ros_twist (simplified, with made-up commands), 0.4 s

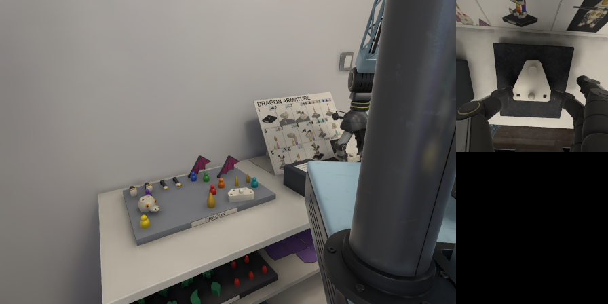R 699 -1 63, 1 2 -100, 61 -79 -1, 64, tips 0 -45 173, 30 95 176, 0 42 172, -30 100 175. Camera -233 291 409, 93 17 -34, 17 -98 -4

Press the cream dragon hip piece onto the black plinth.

twist: {linear: {x: -0.001, y: 0.001, z: 0.009}, angular: {x: 0.00, y: 0.00, z: 0.00}}
gripper: {position: 0.067}
thumb: {thumb_x: 0.000, thumb_y: -0.031, thumb_z: 0.010}
index: {index_x: 0.000, index_y: 0.000, index_z: 0.000}
middle: {middle_x: 0.000, middle_y: 0.039, middle_z: 0.018}
ring: {ring_x: 0.000, ring_y: 0.000, ring_z: 0.000}
